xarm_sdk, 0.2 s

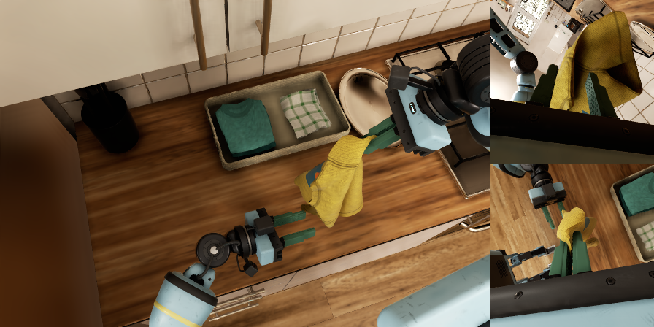R 491 30 1377, 9 52 -85, 98 -18 -1, 4. L 446 122 1136, 0 -100 -10, 93 4 -37, 40. Base. Camera 265 317 1944, 40 -13 -91, -29 -96 1
right.set_servo_cartesian([491.1, 29.9, 1377.1, -179.5, -32.0, 79.4])
right.set_gripper_position(30)
left.set_servo_cartesian([446.0, 121.7, 1135.7, -104.3, 67.3, 167.0])
left.set_gripper_position(307)
base.move(0.0, 0.0, 0.0)

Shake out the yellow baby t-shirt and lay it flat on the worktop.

right.set_servo_cartesian([491.1, 29.9, 1377.3, -179.5, -32.0, 79.4])
right.set_gripper_position(13)
left.set_servo_cartesian([446.1, 115.4, 1135.7, -104.3, 67.3, 167.0])
left.set_gripper_position(284)
base.move(-0.1, 0.1, 0.0)
